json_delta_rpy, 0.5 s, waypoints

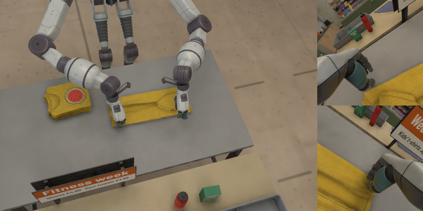R 824 -152 40, -15 1 -99, 99 1 -15, 7, tips 21 44 153, 29 72 155, 6 72 155. L 884 174 101, -10 0 -100, -100 0 10, 25, tips 21 -35 153, 30 -81 154, 6 -81 154. Base. Camera 1715 -312 1795, -46 20 -87, 27 96 7

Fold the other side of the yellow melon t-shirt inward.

{"right": {"position": {"x": -0.3, "y": 0.0, "z": -20.9}, "thumb": {"thumb_x": 0.0, "thumb_y": -0.6, "thumb_z": 0.2}, "index": {"index_x": 0.0, "index_y": -0.5, "index_z": 0.1}, "middle": {"middle_x": 0.0, "middle_y": -0.1, "middle_z": 0.0}}, "left": {"position": {"x": 0.2, "y": -0.1, "z": -0.2}, "thumb": {"thumb_x": 0.1, "thumb_y": 0.4, "thumb_z": 0.1}, "index": {"index_x": 0.2, "index_y": -0.4, "index_z": 0.0}, "middle": {"middle_x": 0.0, "middle_y": -0.5, "middle_z": 0.1}}}
